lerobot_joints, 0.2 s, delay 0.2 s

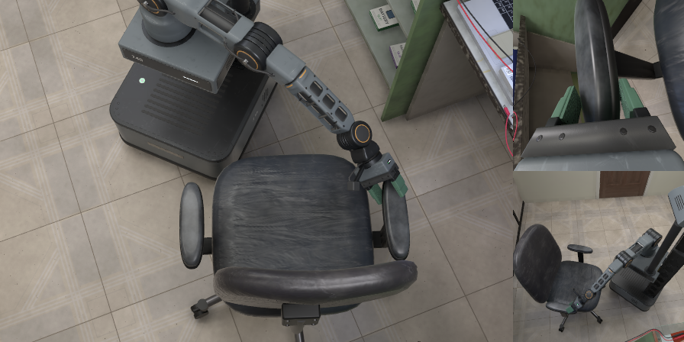R joints -78 83 39 83 -14 -20, 263 752 619, 40 77 -49, 32 -62 -72, 62. Torso joints 290. Camera 950 711 2383, -32 -17 -93, -41 91 -2
{"j1.pos": -78.2, "j2.pos": 82.8, "j3.pos": 39.1, "j4.pos": 83.0, "j5.pos": -13.9, "j6.pos": -19.8, "grip.pos": 66, "t1.pos": 290.2}

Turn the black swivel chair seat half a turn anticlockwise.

{"j1.pos": -78.4, "j2.pos": 73.7, "j3.pos": 58.1, "j4.pos": 31.5, "j5.pos": -13.6, "j6.pos": 27.7, "grip.pos": 55, "t1.pos": 290.2}
